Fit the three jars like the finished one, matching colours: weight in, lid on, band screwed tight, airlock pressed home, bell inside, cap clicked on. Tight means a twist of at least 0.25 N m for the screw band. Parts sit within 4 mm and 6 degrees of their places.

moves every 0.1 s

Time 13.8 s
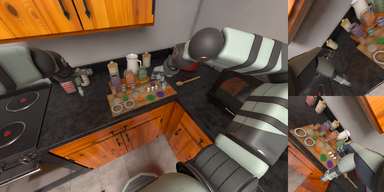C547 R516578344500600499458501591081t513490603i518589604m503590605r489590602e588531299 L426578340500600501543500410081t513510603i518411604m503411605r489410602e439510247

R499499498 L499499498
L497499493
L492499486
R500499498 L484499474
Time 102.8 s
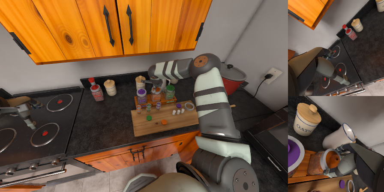C547 R524630390500600500548500588066t514502604i520581605m505581605r491536547e548545325 L402578301501600500543500410081t513510603i518411604m503411605r489410602e406514211

R501501497499533500500t500517500i498490501m500492500
R501500497499519500500t500506500i499497500m500497500e472508501
R501499498500506500500t499500500i500501500m500501500
R502500498500501500500t500499500
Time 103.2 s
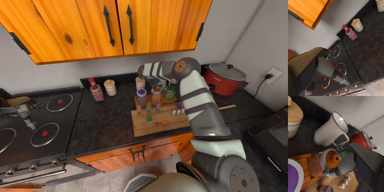C547 R524630390500600500573500568068t514502604i520582605m505582605r491536547e537548326 L402578301501600500543500410081t513510603i518411604m503411605r489410602e406514210

Rt500499500m500501500e494500499
Rt500499500i500500501
R500499499500497500500t500498500i500502500m500503500
R500499499500484500500t499492500i499505500m500506500r500499502
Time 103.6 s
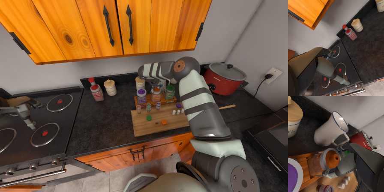C547 R524630390500600500572500569072t514499604i521584605m505583605r491536547e536547325 L402578301501600501543500410081t513510603i518411604m503411605r489410602e406514211

R501499500500468500500t499490499i499507498m500506500r500499504
R502498499500456500500i499505499r500499504
R502499499500450501500t499496499i500502500m500502500r500499505
R502499499501447501500r500499505
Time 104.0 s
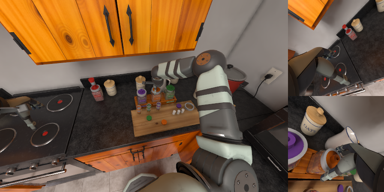C547 R524630390501600499519501598081t513490603i520590604m505589605r491535551e555541323 L402578301501600501543500410081t513510603i518411604m503411605r489410602e406514211

R501499500501447501500
R500499500500447501500
R500499501500446500500t500502500i500495501m500498500
R500499500501445500500t500505501i500492501m500494500
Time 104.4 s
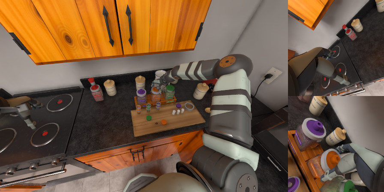C547 R524631390500600499442501581081t513490603i520589604m505589605r491534555e570543320 L402578301501600500543500410081t513510603i518411604m503411605r489410602e406514211

R500499500501447501500i500492501
R501498500501454501500t500506501i500494500m500494500
R501499499500462500500t500507500i500495500m500494500
R500499497500478500500t500506500i500499500m500494500
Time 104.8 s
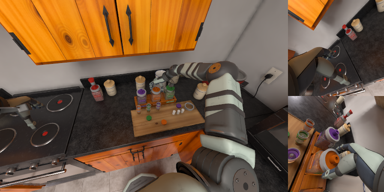C547 R524630391500600500403500523072t513497604i520581605m505582605r491534555e567552324 L402578301501600500543500410081t513510603i518411604m503411605r489410602e406514211

R500499497500493500500t500505500m500495500
Rt500502500i500497500m500499500
Rt500510501i500492501m500496500
R500499497500503500500t500518501i499488501m500491500r500500498
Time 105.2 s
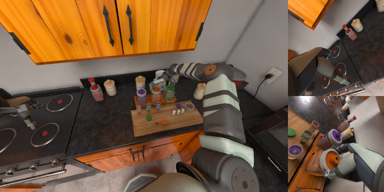C547 R524630390500600501401500517068t513500604i520580605m505580605r491534555e566553325 L402578301501600500543500410081t513510603i518411604m503411605r489410602e406514210

R500499498500514500500t501527499i499484501m500486499
R500499498499526500500t502527498m500486499r500500498
R500500497499537500500t503528498i499484500m500486499r500500498e513486490
R500500497500543500500r500500498
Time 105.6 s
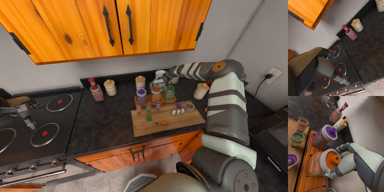C547 R524631390500600500414500551065t511501605i520579605m505579605r491534553e570547321 L402578301501600500543500410081t513510603i518411604m503411605r489410602e406514210

R500500497500544500500t504527498r500500498
R500500497500545499500
R500500497500545499500r500500498
R499500497500545500500
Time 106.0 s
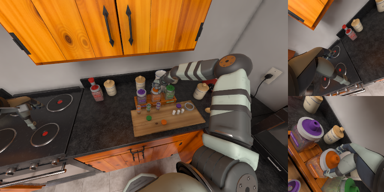C547 R524631390500600500466500594065t512502605i520579605m505579605r491534551e568542319 L402578301501600500543500410081t513510603i518411604m503411605r489410602e406514211

R499500498499546500500e464498509
R499500498499546500500t503527498i498483500r500501498
R499501498500546499500
R499501498500544499500
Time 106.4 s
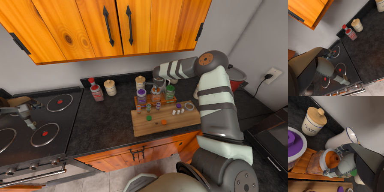C547 R524631390500600500534500594065t513501605i520579605m505579605r491535548e551542324 L402578301501600500543500410081t513510603i518411604m503411605r489410602e406514211

R499500498500539500500
R500500498500533500500t501521499i499488500m501490499r500501499
R500500498499519500500t500507500i500496500m500496500r500501500
Rt500499500i500501500m500501500r500500501
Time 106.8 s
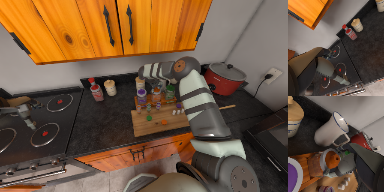C547 R524631390500600500572500569066t513501605i520580605m505579605r491536547e536547325 L402578301501600500543500410081t513510603i518411604m503411605r489410602e406514210

R501499498500501501500r500499501
Rt500499500
Ri499500500m500501500
R500500499500497500500t500497500i500502500m500503500
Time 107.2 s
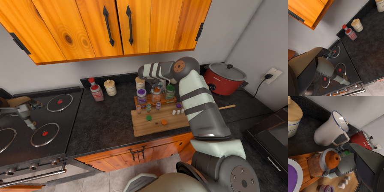C547 R524631390500600500573500568069t513499604i520581605m505581605r491535548e536547325 L402578301501600501543500410081t513510603i518411604m503411605r489410602e406514210

R500500499500484499500t500493500i500506500m500507500r500500502
R501499499500469500500t500491499i500509499m500509500r500499504
R502498499501456501500i500506499m500506500r500499505
R502499499501449501500i500502500r500499505
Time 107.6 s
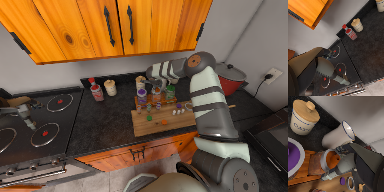C547 R525631390500600500538500593081t513491604i520590604m505589605r491534552e550542323 L402578301501600500543500410081t513510603i518411604m503411605r489410602e407514210

R501499499500447500500
R501499500500447500500m501500500e548506492
R500499500500447501500
R500499501501446501500t500501500i500498500m500498500
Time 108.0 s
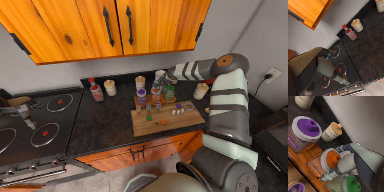C547 R524631390500600499459501591081t513490603i520588605m505590605r491533555e569543320 L402578301501600501543500410081t513510603i518411604m503411605r489410602e406514211

R500499500501446501500t500504501i500495501m500495500
R501499499501447500500i500495500m500495500
R501499499501453500500t499506501i500498500m500495500
R501499499500462500500t500507501i500504499m500495500
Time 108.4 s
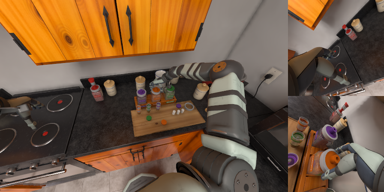C547 R524631391500600501410500544078t513493604i520582606m505585605r491533555e569550323 L402578301501600500543500410081t513510603i518411604m503411605r489410602e406514211

R501500498499478500500t500506500m500495500
Rt500504500m500495500
R500498497t500503499i500502499m500499500
R500498497t500505500
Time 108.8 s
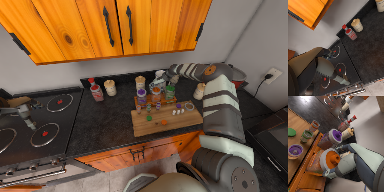C547 R524631390500600500402500517072t513500604i520586605m505581605r491533555e566553325 L402578301501600500543500410081t513510603i518411604m503411605r489410602e406514210

R500499498500502500500i500498500m500497500
R499499498500512500500t500515501i500495501m500490500r500501498
R499500498500524500500t501525499i500490502m500485499r500500497
R500500498500533500500t502528499i499490502m500486499
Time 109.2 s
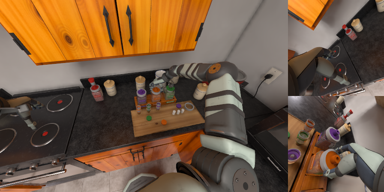C547 R524631390500600500406500535068t512501604i520582606m505580605r491534553e569550323 L402578301501600500543500410081t513510603i518411604m503411605r489410602e406514211

R500500497500538500500t502529498m500486499r500500498
R500500498500540499500r500500498e506490493
R500500498500541499500t503528498r500500498
R500500498500541500500r500500498
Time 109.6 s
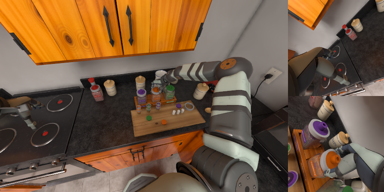C547 R524631390500600500443500582067t512502605i520582607m505580605r491534551e571545320 L402578301501600500543500410081t513510603i518411604m503411605r489410602e406514211

R500500498500541500500
R500500498500541499500t503528498m500485499r500501498
R500500498499541499500
R500500498499541500500
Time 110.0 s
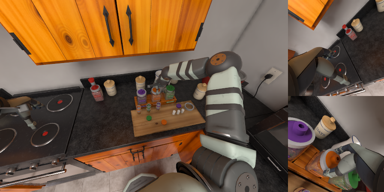C547 R524631390500600500502500600067t513502605i520582606m505580605r491535549e560541322 L402578301501600500543500410081t513510603i518411604m503411605r489410602e406514211

R500500498500540500500r500501498
R500500498500536500500
R500501497499530500500
R501500497499518500500t507527497r500501500
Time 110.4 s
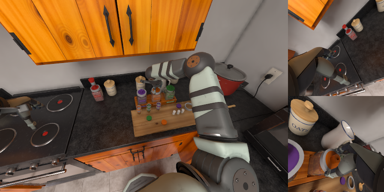C547 R524631390500600501553499585065t508503605i521582606m506580605r491535547e544544324 L402578301501600500543500410081t513510603i518411604m503411605r489410602e406514210

hold
Rt512526498i497490502r500501500
hold
R500500498500502500500t513526498i496490502
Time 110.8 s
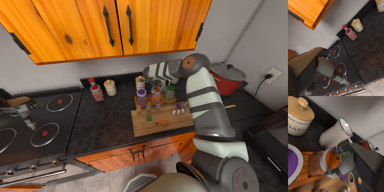C547 R524631390500600501556499583065t508503604i521582606m506580605r491536547e542544325 L402578301501600500543500410081t513510603i518411604m503411605r489410602e406514210

R500500498500506501500
R500500498499510501500t513527497
R499500499499512500500
R499500499499511500500t514527497
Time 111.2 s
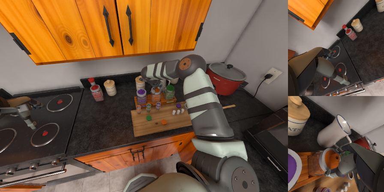C547 R524631390501600500564499577065t508503604i520583606m506580605r491537547e539546325 L402578301501600501543500410081t513510603i518411604m503411605r489410602e406514211

R499500499500508501500
R499500499t517527497i496489501m498485498
hold
hold
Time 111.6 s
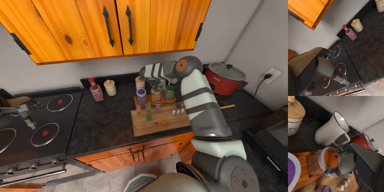C547 R524631390500600500569500573063t511504605i518582606m505578605r491537547e537547326 L402578301501600501543500410081t513510603i518411604m503411605r489410602e405514212

Rt511519499i499492501m499491499
R497499502t504507500i500498500m500497500
Rt500499500i500501500m500501500
Ri501501500
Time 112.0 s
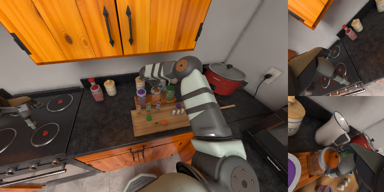C547 R524631390500600500569500572065t510503604i518583606m504579605r491537547e537547326 L402578302501600501543500410081t513510603i518411604m503411605r489410602e406514212

Rt501500500i501501500m501501500
R498499500500497500500t501500500i500501500m501501500
R499498500500485500500t502498500i500502500m501502500
R499498500501472500500t503504501i502499501m501497501r501497508
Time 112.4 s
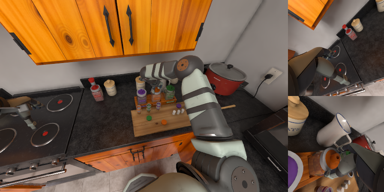C547 R524632390500600500562500578070t510501604i518586605m504582605r491537547e540545325 L402578301501600500543500410081t513510603i518411604m503411605r489410602e406514211

R500499499501467501500t503515500i502492501m501491500r500497507e537490496
R501499498500468501500t503526498i501487502m501486499r500499503
R501499499500480500500t501528497i500486502m501484499r500500498
Rt500526497
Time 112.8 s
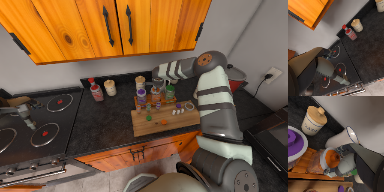C547 R524632390500600500525500597065t513504605i520583606m505581605r491534552e552542323 L402578301500600501543500410081t513510603i518411604m503411605r489410602e405514211

R499498499500499500500i499488502r500500498
Rr500500498
Rr500501498
hold
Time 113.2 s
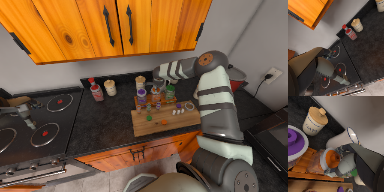C547 R524631390500600500524500597065t512504605i520583606m505581605r492534549e554541323 L402578301501600500543500410081t513510603i518411604m503411605r489410602e406514211

R500499498501501500500
R499499499500507500500r500501499
R498499500500513500500
R498499500500515500500
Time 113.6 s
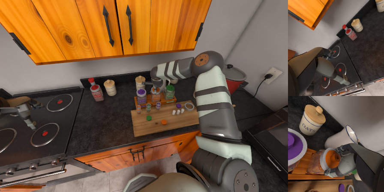C547 R524631390500600500534500594065t511504605i520582606m505581605r492536548e550542324 L402578301501600501543500410081t513510603i518411604m503411605r489410602e406514211

R499499499500514500500
R499499499500509500500
Rt507526498i498489502r500501499
hold
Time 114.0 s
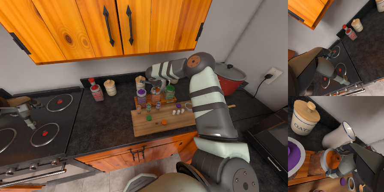C547 R524631390500600500546500589065t507504604i521582606m506581605r492536548e546543324 L402578301501600500543500410081t513510603i518411604m503411605r489410602e406514211

Rt510527498
hold
R499499499500502500500
R499500499500509500500
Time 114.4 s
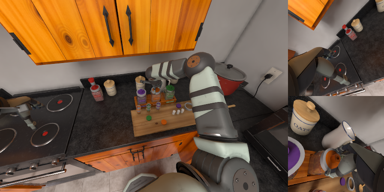C547 R523631390500600500546500589065t509504605i520582606m506581605r492537547e545543325 L402578301501600501543500410081t513510603i518411604m503411605r489410602e406514211

R499500499500517500500t510527497i497489501m499484499
R499499499500521501500
R499500499500520501500t513527497
R499499499500513500500t516527497
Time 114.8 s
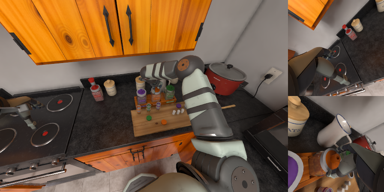C547 R523632390500600500567500574064t505504604i520582606m506581605r492537547e538547326 L402578301501600500543500410081t513510603i518411604m503411605r489410602e406514211

hold
Rt519527497i496489501
hold
Rt515520499i497492501m498487499
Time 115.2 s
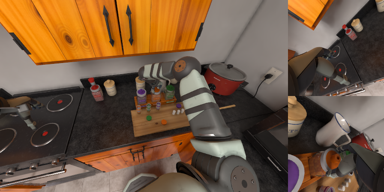C547 R523631390500600500570500572065t509504605i519582606m506581605r492537547e536547326 L402578301501600500543500410081t513510603i518411604m503411605r489410602e406514211

Rt502507500i500497501m500496500
R499498500t495500499i501500500m501500500
Rm501501500
R500498499500502500500t498500500i501500500
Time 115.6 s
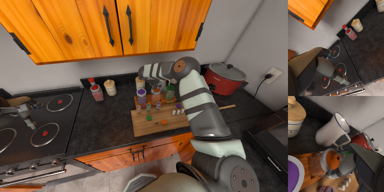C547 R523631390500600500570500571068t505502604i520583606m506583605r492537547e536547325 L402578301501600500543500410081t513510603i518411604m503411605r489410602e406514211

Rt500500501i500501500m500501500
R501498498t500498500i500503499m500503500
R501492498t503491500i500504499m500507500r500499502
R501486496500499500500t505488499i500504499m499506500r500498505
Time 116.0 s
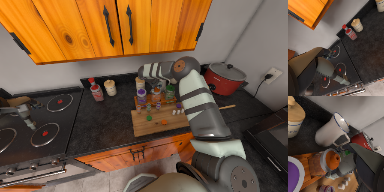C547 R523630390500600500571500570074t505500604i520586605m507586605r492536547e536547325 L402578301501600500543500410081t513510603i518411604m503411605r489410602e406514211

R503483487500496500500t506490499r500498505
R506483478500492500500t505495499m499501500r500498506
R508489472500487500500
R509496469500484500500t502499500e535486492
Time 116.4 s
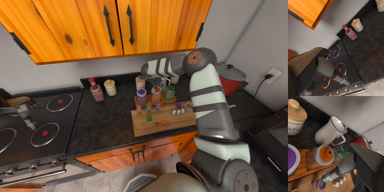C547 R525624382500600500562500578081t511490603i520589604m506590605r492534554e546538322 L402578301501600500543500410081t513510603i518411604m503411605r489410602e406514211

R509500469500482500500r500500502
R510501471500482500500
R514503473500483500500
R518505476500483500500
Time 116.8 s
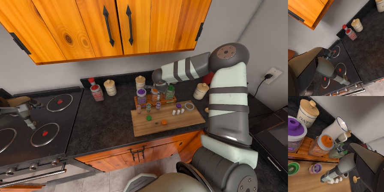C547 R530624369500600500539500592081t512489603i520589604m506590605r492534556e562534317 L402578301501600500543500410081t513510603i518411604m503411605r489410602e406514211

R523508482500482500500
R527510489500482500500
R529511496500482500500
R529512501500482500500
